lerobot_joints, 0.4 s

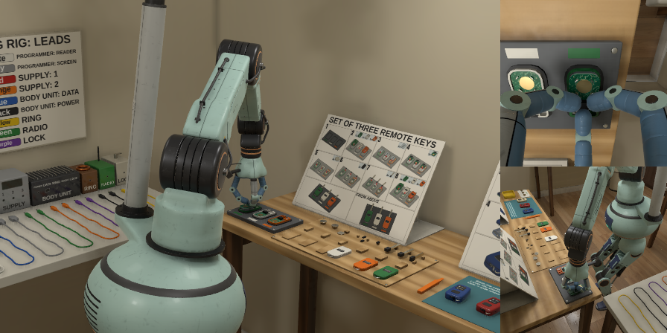R joints -54 54 76 -8 46 -19, 336 498 25, 0 0 -100, 21 98 0, 8, tips 0 -12 133, 11 6 133, -11 6 133. Torso joints 287. Base. Camera -509 -1327 770, 40 87 -30, 91 -41 2
{"j1.pos": -54.1, "j2.pos": 54.4, "j3.pos": 75.8, "j4.pos": -8.3, "j5.pos": 45.7, "j6.pos": -18.5, "grip.pos": 6, "thumb_x.pos": 0.0, "thumb_y.pos": -11.6, "thumb_z.pos": 132.7, "index_x.pos": 10.9, "index_y.pos": 6.3, "index_z.pos": 132.8, "middle_x.pos": -10.7, "middle_y.pos": 5.8, "middle_z.pos": 132.9, "t1.pos": 286.7, "forward.pos": 0.0, "left.pos": 0.0, "turn_left.pos": 0.0}

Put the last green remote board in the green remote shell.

{"j1.pos": -53.9, "j2.pos": 54.9, "j3.pos": 75.9, "j4.pos": -8.3, "j5.pos": 45.0, "j6.pos": -19.1, "grip.pos": 0, "thumb_x.pos": 0.0, "thumb_y.pos": -9.3, "thumb_z.pos": 131.4, "index_x.pos": 7.1, "index_y.pos": 4.5, "index_z.pos": 130.1, "middle_x.pos": -6.8, "middle_y.pos": 4.1, "middle_z.pos": 130.2, "t1.pos": 286.7, "forward.pos": 0.0, "left.pos": -0.1, "turn_left.pos": 0.0}
